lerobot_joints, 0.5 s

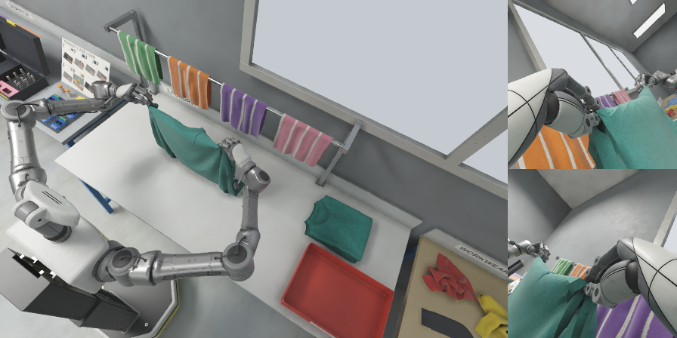R joints 83 80 -91 93 37 46 61, 693 -222 474, 31 81 -50, 17 47 87, 0, tips 19 50 132, 27 60 135, 7 60 136, -12 54 132. L joints 82 79 -89 94 37 44 61, 694 214 474, 31 -81 -50, -17 47 -86, 0, tips 19 -52 131, 27 -61 135, 6 -57 134, -12 -55 132. Torso joints 730. Base. Camera 80 -626 1461, 50 20 -84, 52 -85 11
{"right_j1.pos": 83.1, "right_j2.pos": 79.6, "right_j3.pos": -90.6, "right_j4.pos": 93.4, "right_j5.pos": 37.5, "right_j6.pos": 46.0, "right_j7.pos": 60.5, "right_grip.pos": 0, "right_thumb_x.pos": 18.7, "right_thumb_y.pos": 50.3, "right_thumb_z.pos": 131.6, "right_index_x.pos": 26.6, "right_index_y.pos": 59.5, "right_index_z.pos": 135.2, "right_middle_x.pos": 7.1, "right_middle_y.pos": 60.0, "right_middle_z.pos": 135.7, "right_ring_x.pos": -11.5, "right_ring_y.pos": 54.0, "right_ring_z.pos": 131.5, "left_j1.pos": 82.1, "left_j2.pos": 78.9, "left_j3.pos": -88.7, "left_j4.pos": 93.8, "left_j5.pos": 36.5, "left_j6.pos": 44.5, "left_j7.pos": 60.9, "left_grip.pos": 0, "left_thumb_x.pos": 19.1, "left_thumb_y.pos": -52.4, "left_thumb_z.pos": 130.8, "left_index_x.pos": 27.5, "left_index_y.pos": -61.2, "left_index_z.pos": 135.1, "left_middle_x.pos": 5.8, "left_middle_y.pos": -57.0, "left_middle_z.pos": 133.8, "left_ring_x.pos": -11.7, "left_ring_y.pos": -54.8, "left_ring_z.pos": 131.5, "t1.pos": 730.1, "forward.pos": 0.0, "left.pos": 0.0, "turn_left.pos": 0.0}

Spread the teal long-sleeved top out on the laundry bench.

{"right_j1.pos": 74.3, "right_j2.pos": 87.5, "right_j3.pos": -88.2, "right_j4.pos": 109.7, "right_j5.pos": 38.7, "right_j6.pos": 39.5, "right_j7.pos": 50.3, "right_grip.pos": 0, "right_thumb_x.pos": 22.7, "right_thumb_y.pos": 83.1, "right_thumb_z.pos": 111.6, "right_index_x.pos": 20.9, "right_index_y.pos": 36.5, "right_index_z.pos": 124.2, "right_middle_x.pos": 6.0, "right_middle_y.pos": 46.8, "right_middle_z.pos": 128.8, "right_ring_x.pos": -11.5, "right_ring_y.pos": 54.0, "right_ring_z.pos": 131.5, "left_j1.pos": 72.8, "left_j2.pos": 86.8, "left_j3.pos": -85.7, "left_j4.pos": 110.3, "left_j5.pos": 38.2, "left_j6.pos": 37.2, "left_j7.pos": 50.2, "left_grip.pos": 0, "left_thumb_x.pos": 23.1, "left_thumb_y.pos": -82.4, "left_thumb_z.pos": 111.8, "left_index_x.pos": 21.1, "left_index_y.pos": -39.0, "left_index_z.pos": 123.8, "left_middle_x.pos": 5.6, "left_middle_y.pos": -47.0, "left_middle_z.pos": 128.7, "left_ring_x.pos": -11.7, "left_ring_y.pos": -54.8, "left_ring_z.pos": 131.5, "t1.pos": 730.2, "forward.pos": -0.1, "left.pos": 0.0, "turn_left.pos": 0.0}
